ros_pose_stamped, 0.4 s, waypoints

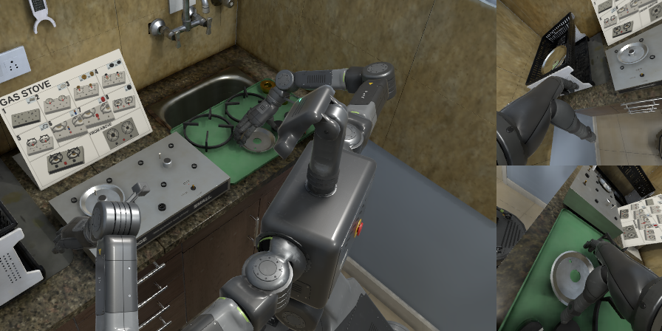R 343 -452 849, 2 2 -100, 50 87 3, 96, tips 15 -30 113, 21 123 114, 4 124 114, -13 124 110, -29 118 91. L 394 308 1112, 0 0 -100, -100 0 0, 96, tips 15 12 123, 21 -106 124, 4 -106 125, -13 -107 122, -28 -104 102. Base. Camera -129 724 2039, 27 -63 -72, -89 -45 6
right_pose: {position: {x: 0.3426, y: -0.4521, z: 0.8489}, orientation: {x: 0.257, y: 0.966, z: 0.013, w: 0.004}}
right_gripper: {position: 0.0960}
right_thumb: {thumb_x: 0.0147, thumb_y: -0.0302, thumb_z: 0.1128}
right_index: {index_x: 0.0215, index_y: 0.1230, index_z: 0.1135}
right_middle: {middle_x: 0.0036, middle_y: 0.1239, middle_z: 0.1142}
right_ring: {ring_x: -0.0126, ring_y: 0.1240, ring_z: 0.1104}
right_little: {little_x: -0.0290, little_y: 0.1183, little_z: 0.0912}
left_pose: {position: {x: 0.3937, y: 0.3079, z: 1.1120}, orientation: {x: 0.707, y: -0.707, z: 0.000, w: 0.000}}
left_gripper: {position: 0.0960}
left_thumb: {thumb_x: 0.0151, thumb_y: 0.0120, thumb_z: 0.1231}
left_index: {index_x: 0.0211, index_y: -0.1057, index_z: 0.1242}
left_middle: {middle_x: 0.0040, middle_y: -0.1062, middle_z: 0.1253}
left_ring: {ring_x: -0.0125, ring_y: -0.1069, ring_z: 0.1215}
left_little: {little_x: -0.0281, little_y: -0.1044, little_z: 0.1022}
base: {forward: 0.0000, left: 0.0000, turn_left: 0.000}

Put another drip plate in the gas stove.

right_pose: {position: {x: 0.3432, y: -0.4526, z: 0.8350}, orientation: {x: 0.257, y: 0.966, z: 0.013, w: 0.005}}
right_middle: {middle_x: 0.0036, middle_y: 0.1239, middle_z: 0.1141}
right_ring: {ring_x: -0.0126, ring_y: 0.1241, ring_z: 0.1109}
right_little: {little_x: -0.0294, little_y: 0.1194, little_z: 0.0900}
left_pose: {position: {x: 0.3936, y: 0.3080, z: 1.1120}, orientation: {x: 0.707, y: -0.707, z: 0.000, w: 0.001}}
base: {forward: 0.0000, left: -0.0001, turn_left: 0.000}
